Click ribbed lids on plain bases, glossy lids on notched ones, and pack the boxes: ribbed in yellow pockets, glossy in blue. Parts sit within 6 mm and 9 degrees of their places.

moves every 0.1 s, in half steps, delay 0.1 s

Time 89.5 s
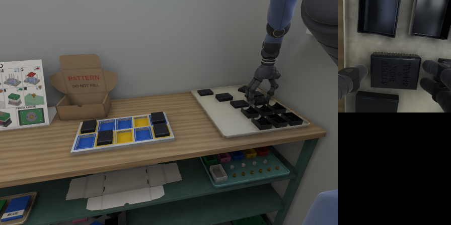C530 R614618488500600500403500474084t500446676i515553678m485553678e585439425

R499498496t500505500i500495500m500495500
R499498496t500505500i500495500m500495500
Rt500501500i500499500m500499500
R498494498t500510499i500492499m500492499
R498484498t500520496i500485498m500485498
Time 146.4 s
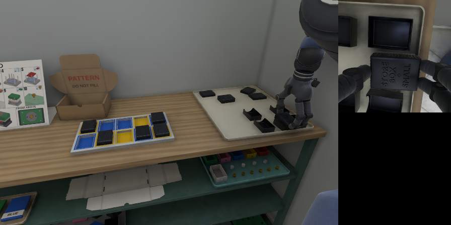C530 R619612429501599510520510403072t500453676i515547678m485547678e599417406

R494502511492500500500e455516534
R491506515482500496500e411526558
R494506509482500496500e425526548
hold
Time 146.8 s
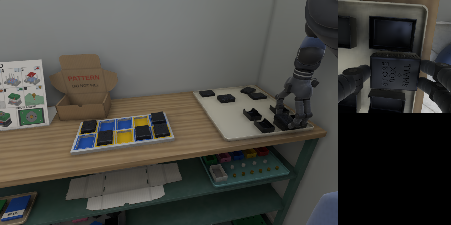C530 R618613431499600503520503402072t500453676i515547678m485547678e594420409

hold
hold
hold
hold
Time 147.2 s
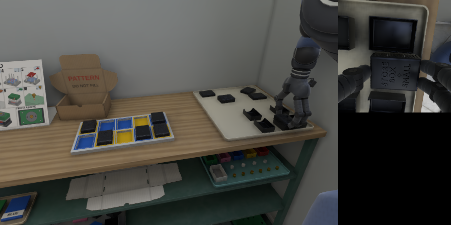C530 R619613431500600500520500402072t500453676i515547678m485547678e591421411

R492500511
R490500520
R489498524
R489498522
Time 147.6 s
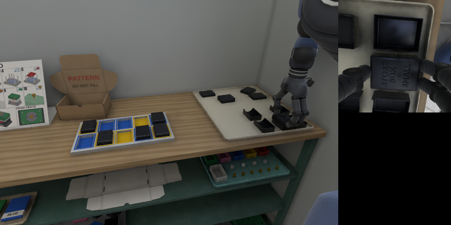C530 R618614434500600500520500402072t500453676i515547678m485547678e590421412

R489498524
R489498522
R493504513
R495510503
